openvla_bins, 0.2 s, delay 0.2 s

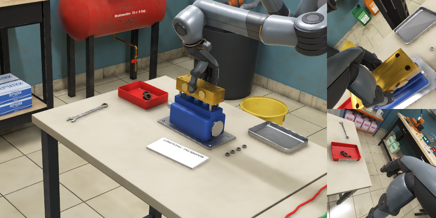R 177 -334 1959, -5 90 43, -100 -6 0, 96, tips 17 -13 122, 29 106 123, 6 107 125, -18 107 121. L 112 -63 1652, -23 92 31, -73 5 -68, 52, tips 17 -13 124, 27 -80 125, 6 -82 125, -16 -81 121. Base. Camera 787, 5 -90 -43

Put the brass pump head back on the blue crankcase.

128 128 128 128 128 128 255 128 128 128 128 128 128 128 128 128 128 128 128 128 132 130 128 128 128 96 128 128 128 128 128 128 128 128 128 128 128 128 128 128 128
